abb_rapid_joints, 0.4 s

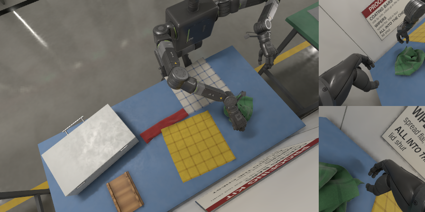R joints 97 17 -112 67 61 -44 63, 682 -70 926, 14 1 -99, 98 12 14, 25, tips 15 27 124, 24 67 125, 7 67 126, -10 40 66, -22 39 60. L joints 112 76 -106 134 44 -49 64, 466 235 1062, 41 -10 -91, -88 23 -42, 44, tips 15 -18 125, 23 -77 126, 6 -76 125, -10 -40 66, -21 -39 59. Torso joints 290. Base. Camera 760 -576 2019, -36 13 -92, 48 88 -6
T_ROB_R: MoveAbsJ [97.2,16.8,-111.8,66.7,61.4,-44.2,63.1], vmax, fine, tool0;
T_ROB_R: g_MoveTo 24.7;
T_ROB_R: Set_thumb [15.1,27.0,124.3];
T_ROB_R: Set_index [23.6,66.8,125.3];
T_ROB_R: Set_middle [6.6,66.6,125.6];
T_ROB_R: Set_ring [-9.9,40.4,65.9];
T_ROB_R: Set_little [-21.5,39.2,59.7];
T_ROB_L: MoveAbsJ [112.4,75.9,-105.6,133.9,43.7,-49.4,63.5], vmax, fine, tool0;
T_ROB_L: g_MoveTo 44.0;
T_ROB_L: Set_thumb [14.9,-17.5,124.5];
T_ROB_L: Set_index [23.4,-76.6,125.6];
T_ROB_L: Set_middle [6.2,-76.4,125.0];
T_ROB_L: Set_ring [-9.9,-40.5,66.2];
T_ROB_L: Set_little [-21.0,-38.8,59.3];
Set_torso [289.8];
Set_base [0.0,0.0,0.0];

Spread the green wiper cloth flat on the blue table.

T_ROB_R: MoveAbsJ [93.4,15.1,-109.8,58.5,72.7,-40.0,44.4], vmax, fine, tool0;
T_ROB_R: g_MoveTo 19.4;
T_ROB_R: Set_thumb [15.2,29.2,124.1];
T_ROB_R: Set_index [23.6,65.0,125.3];
T_ROB_R: Set_middle [6.6,64.5,125.3];
T_ROB_R: Set_ring [-10.0,40.4,65.1];
T_ROB_R: Set_little [-21.3,39.2,59.8];
T_ROB_L: MoveAbsJ [112.4,76.0,-105.6,134.0,43.7,-49.4,63.5], vmax, fine, tool0;
T_ROB_L: g_MoveTo 44.4;
T_ROB_L: Set_thumb [14.6,-17.1,124.5];
T_ROB_L: Set_index [23.5,-76.5,125.6];
T_ROB_L: Set_middle [6.3,-76.8,125.0];
T_ROB_L: Set_ring [-10.0,-40.5,66.2];
T_ROB_L: Set_little [-21.5,-38.8,59.0];
Set_base [0.1,0.1,0.0];
